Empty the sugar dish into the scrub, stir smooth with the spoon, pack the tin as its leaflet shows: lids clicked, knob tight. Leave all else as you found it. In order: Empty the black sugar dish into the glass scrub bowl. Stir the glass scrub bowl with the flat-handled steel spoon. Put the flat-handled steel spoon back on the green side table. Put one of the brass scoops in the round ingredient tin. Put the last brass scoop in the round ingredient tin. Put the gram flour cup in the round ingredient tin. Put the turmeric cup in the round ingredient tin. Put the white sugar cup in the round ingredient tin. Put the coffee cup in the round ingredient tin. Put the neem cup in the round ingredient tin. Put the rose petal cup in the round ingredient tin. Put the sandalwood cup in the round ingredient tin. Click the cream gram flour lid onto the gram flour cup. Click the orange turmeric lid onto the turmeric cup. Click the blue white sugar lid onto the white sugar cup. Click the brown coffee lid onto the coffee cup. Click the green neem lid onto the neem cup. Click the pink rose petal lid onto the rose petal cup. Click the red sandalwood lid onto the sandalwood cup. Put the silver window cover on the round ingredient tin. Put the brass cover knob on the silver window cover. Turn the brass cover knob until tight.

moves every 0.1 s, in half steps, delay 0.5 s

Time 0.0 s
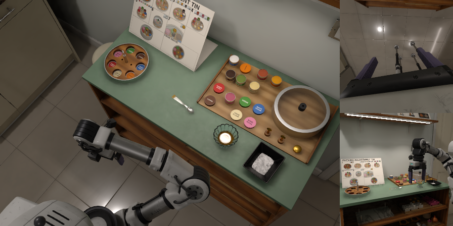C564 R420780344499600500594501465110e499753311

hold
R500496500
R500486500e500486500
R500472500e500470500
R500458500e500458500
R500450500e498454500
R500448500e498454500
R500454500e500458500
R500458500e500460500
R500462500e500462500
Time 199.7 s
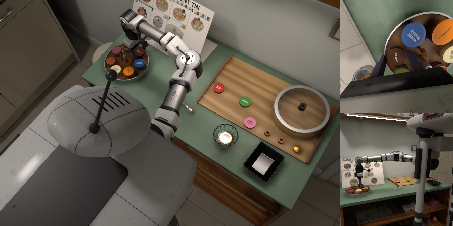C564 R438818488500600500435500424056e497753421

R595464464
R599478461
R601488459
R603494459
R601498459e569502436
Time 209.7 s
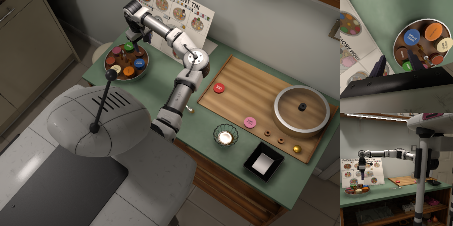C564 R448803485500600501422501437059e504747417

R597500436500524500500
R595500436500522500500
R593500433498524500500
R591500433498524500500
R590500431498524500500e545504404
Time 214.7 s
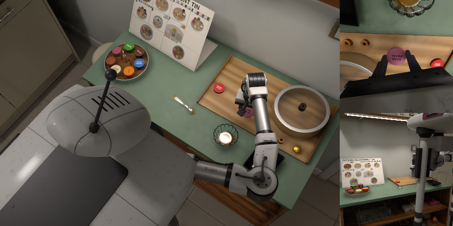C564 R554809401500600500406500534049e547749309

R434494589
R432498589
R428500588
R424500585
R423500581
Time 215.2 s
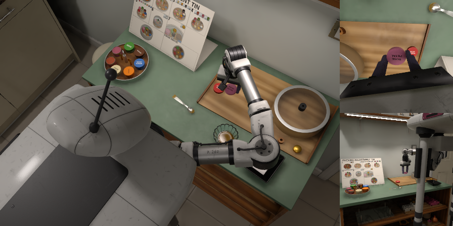C564 R538800424500600500406500535049e551743332

R419500577e469504596
R416500574e466506590
R410500569e460504589
R409500565e454500586
R406500560e448502585
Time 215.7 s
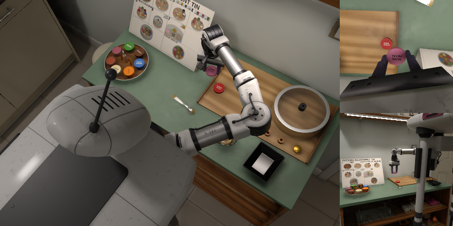C564 R519800447500600499406500535049e548741359

R404500556
R401502552
R398500547
R394500542
R393500536
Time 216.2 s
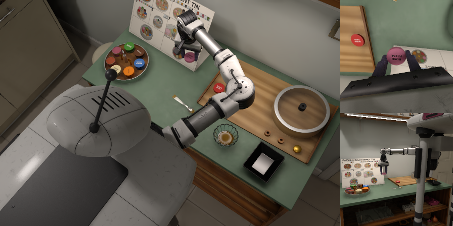C564 R496800465500600500406500535049e539742383

R394500532
R392500530
R391502528
R391504528
R391504526
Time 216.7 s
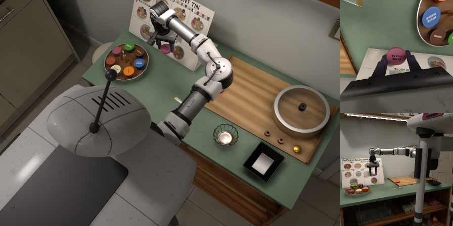C564 R469800478500600499406500535049e523742403

R391508526
R391512526502500498500
R395520526
R401528523
R431540518
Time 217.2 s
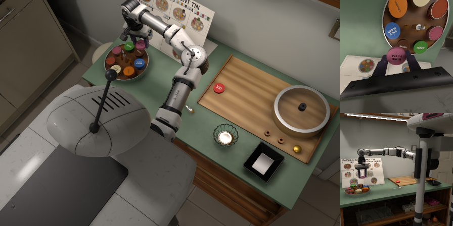C564 R440800486500600499406500535049e502742418

R460546510
R487532504
hold
hold
hold
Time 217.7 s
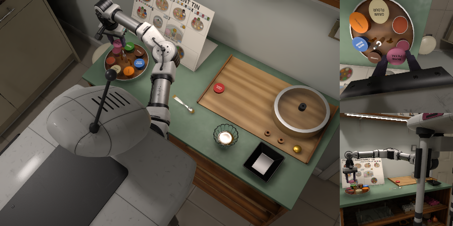C564 R413805493500600499406500535049e477746426

R498514502
R498528502
R498534500
R500530500
R500528500
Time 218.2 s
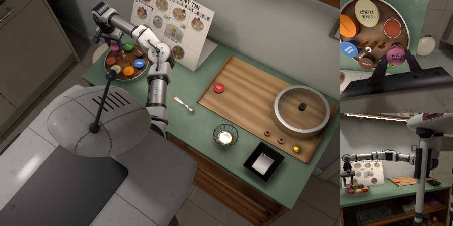C564 R410811493500600500406500535049e472749428

R500524500
R500516500
hold
R500514498498498500500
hold
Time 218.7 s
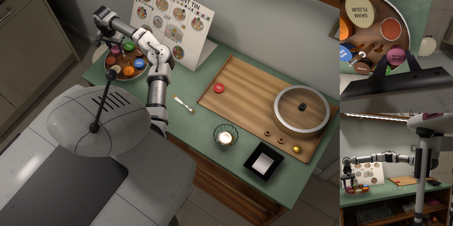C564 R410818494500600500406500535049e471752428

hold
R500506500
R500500500498500500510
R500498500500500500507
R500498498500500500500
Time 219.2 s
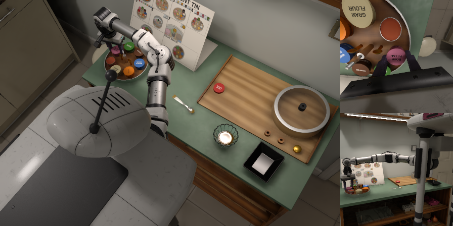C564 R410818494500600500406500535049e471753428

hold
R502492500
R508466499500498500500
R523438495500496500503
R553432486500490500500
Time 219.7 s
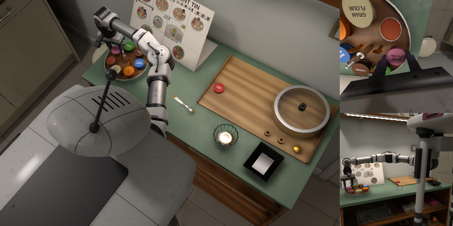C564 R410818494500600500406500535052e471753428

R583444476500484500500
R604466471498480500500
R610480468498478500500
R610490468498478500500e601496459
R610494468498478500500e593502458
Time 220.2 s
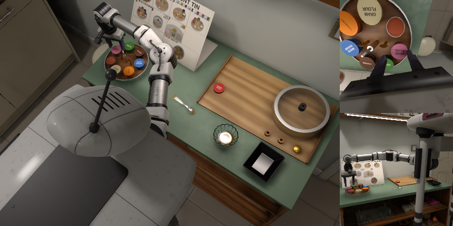C564 R413810493500600500406500533056e474749427

R610500466498478500500
R609500464500478502500
R607500460500478502500
R608500458498478500500
R606500456498480500500
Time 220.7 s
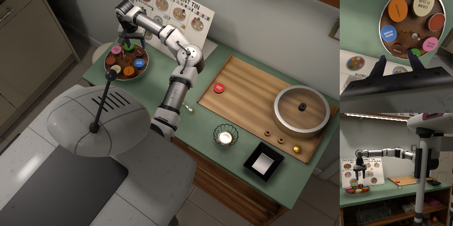C564 R440803485500600500401500515059e499744419

R604500453498480500500
R603500451498478500500
R601500447500478500500
R600500444500478500500
R598500442498478500500e552510415
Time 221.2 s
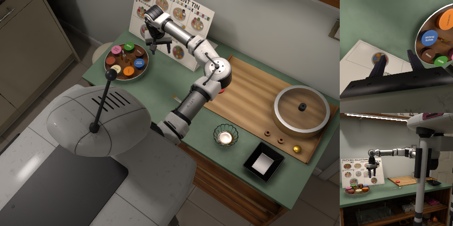C564 R469803475500600500400500494059e522744404

R596502440498478500500
R596506440498480500500
R597512438500480500500
R592524439500480500500
R585544444500480500500
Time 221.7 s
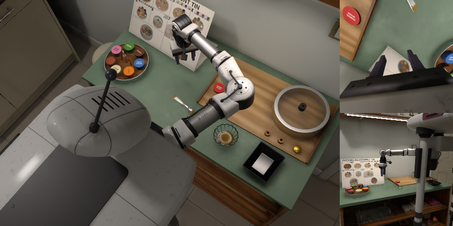C564 R496803461500600500403500475059e539744384

R572560452498482500500
R550570467498488500500
R525568484
R509544493500498500500
R502516498
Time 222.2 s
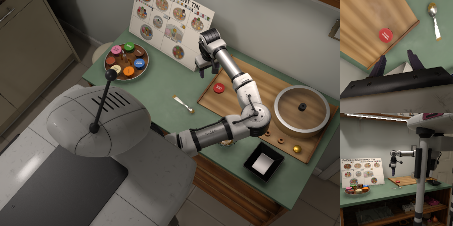C564 R521806444500600500410500457059e549747361

hold
hold
R500512500
R500524500
R498528500
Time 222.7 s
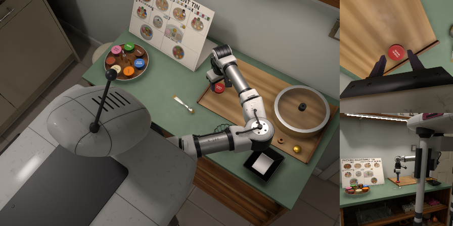C564 R530821438500600500413500450059e551754351

R498524500
R500514500
R500506500
hold
R500500500500500500478
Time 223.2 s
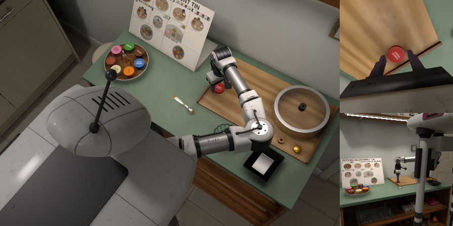C564 R530824438500600500413500450059e551755351

hold
hold
hold
hold
hold
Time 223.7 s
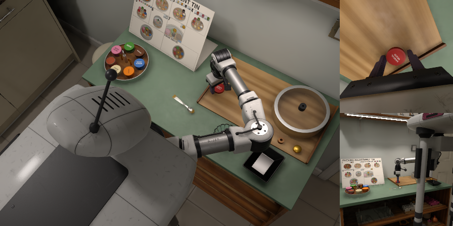C564 R530827438500600500413500450059e551757352

R498494500
R496466501
R492434501500502500500
R476414500500504500500e500464500
R454412499500504500500
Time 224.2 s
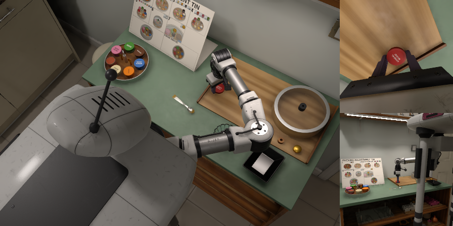C564 R530827438500600500413500450049e551757352

R427430501500504500500
R407452502498506500500
R396474502500508500500
R392488502500508500500
R390498503500508500500
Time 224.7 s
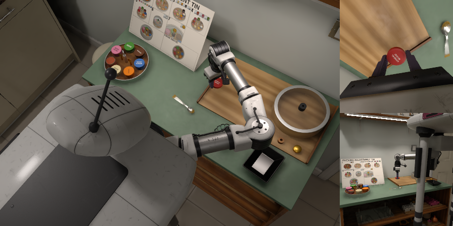C564 R526813438500600500412500452049e551752351

R389500509500508502500
R391500514500508502500
R392500516500508500500
R394500520500508500500
R393500524500508500500
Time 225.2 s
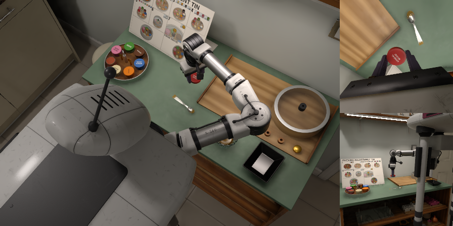C564 R501803439501600500410501457049e549745361

R394500530500508500500
R396500533502508500500
R397500537502508502500
R399500541500508502500
R400502547500508500500
